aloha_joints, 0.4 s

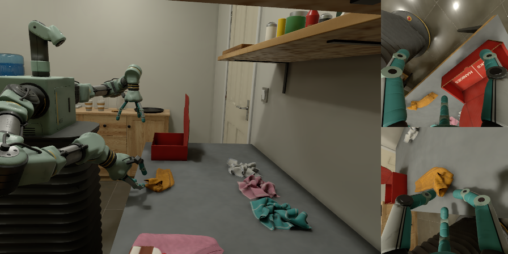R joints 53 69 -77 142 -163 54 32, 423 -174 58, 58 50 -64, -49 -42 -77, 40, tips 0 -28 146, 24 14 147, -24 14 147. L joints 88 70 -63 131 -128 140 84, 338 330 199, 0 0 -100, 26 97 0, 142, tips 0 82 147, 71 -41 147, -71 -41 147. Torso joints 305. Base. Camera 517 -1080 443, 9 98 -20, 100 -9 4
[1.537, 1.214, -1.105, 2.279, -2.235, 2.449, 1.471, 1.00, 0.000, 0.082, 0.147, 0.071, -0.041, 0.147, -0.071, -0.041, 0.147, 0.926, 1.201, -1.345, 2.474, -2.852, 0.947, 0.557, 0.28, 0.000, -0.028, 0.146, 0.024, 0.014, 0.147, -0.024, 0.014, 0.147, 0.305, 0.000, 0.000, 0.000]

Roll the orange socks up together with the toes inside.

[1.534, 1.215, -1.105, 2.280, -2.235, 2.447, 1.472, 1.00, 0.000, 0.082, 0.147, 0.071, -0.041, 0.147, -0.071, -0.041, 0.147, 0.415, 0.985, -0.730, 2.456, -2.876, 1.256, 0.211, 0.28, 0.000, -0.028, 0.146, 0.024, 0.014, 0.147, -0.024, 0.014, 0.147, 0.306, 0.000, 0.000, 0.001]
